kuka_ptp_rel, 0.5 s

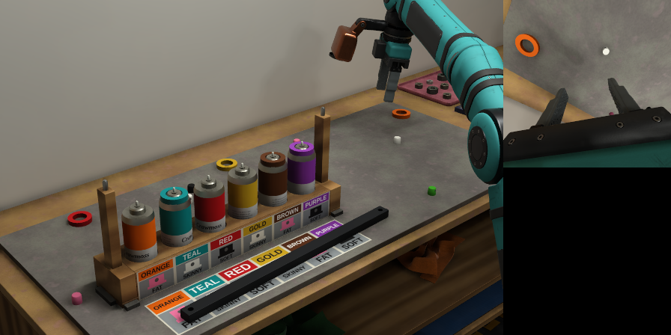R joints 48 30 52 8 97 -84, 674 -635 122, 11 8 -99, -60 80 0, 68. Base. Camera 29 897 738, 49 -75 -44, -84 -55 -1

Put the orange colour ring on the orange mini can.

PTP_REL {A1 4.02, A2 11.56, A3 -16.01, A4 2.02, A5 4.21, A6 0.66}
